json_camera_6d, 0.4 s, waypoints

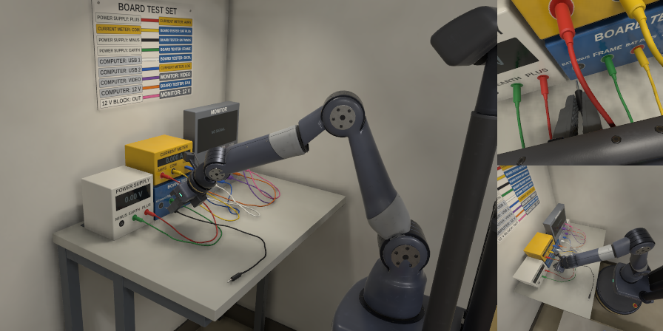R -214 121 1214, -61 56 57, 53 -24 81, 9. Base. Camera 569, 6 -95 -32
{"arm": {"position": [-0.214, 0.121, 1.214], "rotation": [-0.591, -0.792, 0.151, 0.533, -0.243, 0.810], "gripper": 0.009}, "base": [0.000, 0.000, 0.000]}

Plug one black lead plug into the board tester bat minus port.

{"arm": {"position": [-0.220, 0.120, 1.227], "rotation": [-0.589, -0.794, 0.151, 0.536, -0.244, 0.808], "gripper": 0.000}, "base": [0.000, 0.000, 0.000]}
